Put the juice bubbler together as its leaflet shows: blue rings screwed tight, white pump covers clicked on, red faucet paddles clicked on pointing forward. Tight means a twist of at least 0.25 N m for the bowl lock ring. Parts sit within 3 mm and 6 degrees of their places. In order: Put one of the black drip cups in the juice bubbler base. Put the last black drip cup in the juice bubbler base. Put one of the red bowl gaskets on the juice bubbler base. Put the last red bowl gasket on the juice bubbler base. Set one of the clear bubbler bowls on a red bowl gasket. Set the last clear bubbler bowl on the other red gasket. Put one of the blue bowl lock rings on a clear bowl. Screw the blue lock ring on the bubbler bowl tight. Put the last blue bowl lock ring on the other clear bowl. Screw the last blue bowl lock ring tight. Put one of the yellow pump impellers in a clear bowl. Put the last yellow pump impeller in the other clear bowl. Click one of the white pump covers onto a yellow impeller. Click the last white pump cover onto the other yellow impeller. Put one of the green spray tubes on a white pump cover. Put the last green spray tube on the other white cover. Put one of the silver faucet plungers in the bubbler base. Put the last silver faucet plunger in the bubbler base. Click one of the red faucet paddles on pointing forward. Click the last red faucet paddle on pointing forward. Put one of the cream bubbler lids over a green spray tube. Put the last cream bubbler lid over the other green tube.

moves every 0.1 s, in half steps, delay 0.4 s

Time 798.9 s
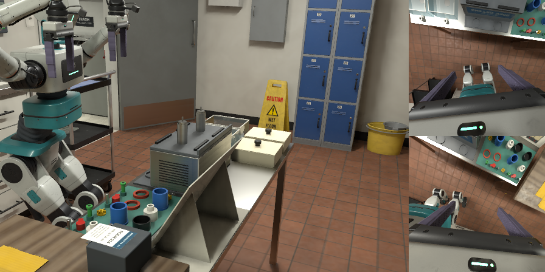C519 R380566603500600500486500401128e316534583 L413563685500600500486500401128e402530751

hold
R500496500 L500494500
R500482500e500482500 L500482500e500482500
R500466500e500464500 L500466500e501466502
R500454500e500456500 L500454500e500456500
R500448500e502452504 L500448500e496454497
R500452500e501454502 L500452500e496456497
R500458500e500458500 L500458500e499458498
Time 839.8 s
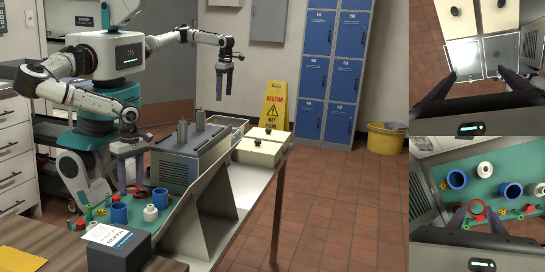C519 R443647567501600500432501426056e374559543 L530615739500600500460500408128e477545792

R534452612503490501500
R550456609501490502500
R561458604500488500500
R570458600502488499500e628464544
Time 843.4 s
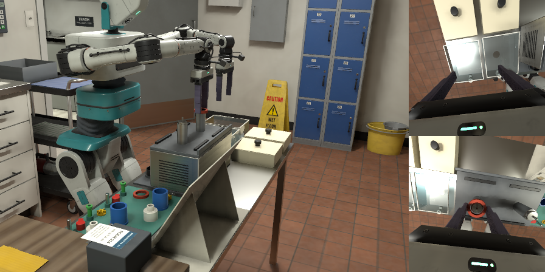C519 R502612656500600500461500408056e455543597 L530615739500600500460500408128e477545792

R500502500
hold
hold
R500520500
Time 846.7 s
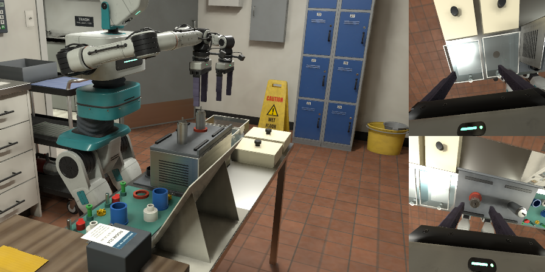C519 R499597652501600501470501404075e451535590 L530615739500600500460500408128e477545792

R424544400499458503500e418530407
R425552404499458503500e413538416
R428558405499458503500e409544426
R430566409498458501500e402546436
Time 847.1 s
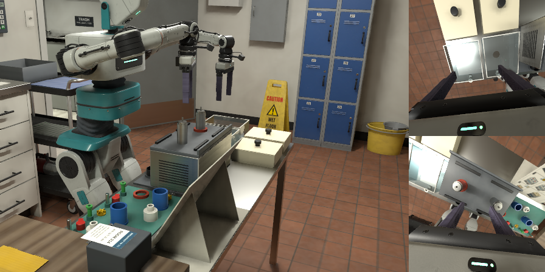C519 R484596631501600501498501400075e437538568 L530615739500600500460500408128e477545792

R433572411498458501500e398546446
R438580418499458503500e398544457
R443588424499460503500
R450598435498462501500
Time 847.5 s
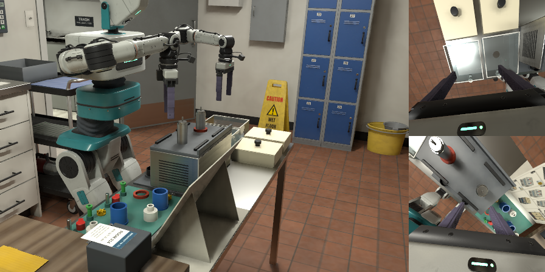C519 R466610608501600501533500406075e416547551 L530615739500600500460500408128e477545792

R458606444498462501500
R470610461500466500500
R480604474499472498500
R489578485497480499500
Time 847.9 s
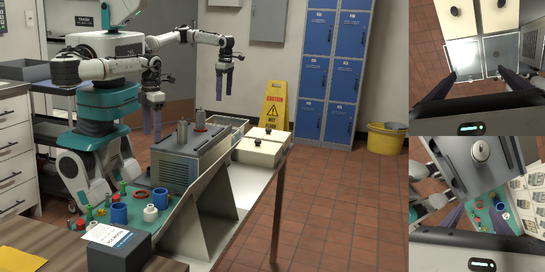C519 R454629591500600501560500420075e395557544 L530615739500600500460500408128e477545792

R496548495498488501500e507510501
R500526500500494500500e507504501
R502512499e503502501
hold
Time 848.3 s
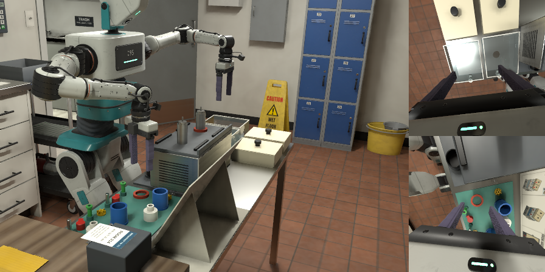C519 R449649585500600501575500434075e388565543 L530615739500600500460500408128e477545792

hold
hold
R500520500
R500542500500498500500
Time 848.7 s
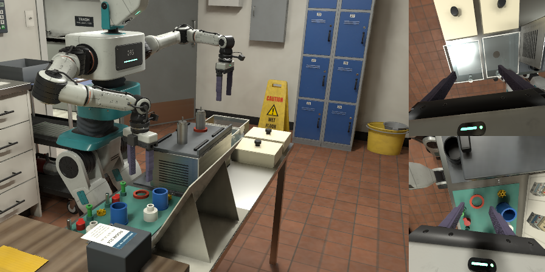C519 R449654584500600500578500437075e389565543 L530615739500600500460500408128e477545792

R500558500
R500564500
R500554500499500498500
R500536500
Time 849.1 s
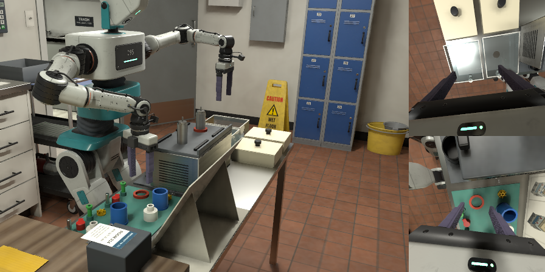C519 R449659584500600500578500438075e390567544 L530615739500600500460500408128e477545792

R502518499
R500510500
hold
hold
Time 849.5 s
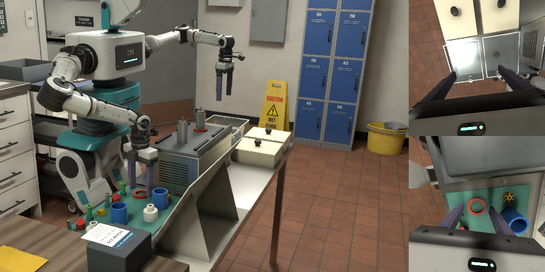C519 R449671584500600500579500438075e393571545 L530615739500600500460500408128e477545792

R500498500500500500465
hold
hold
hold
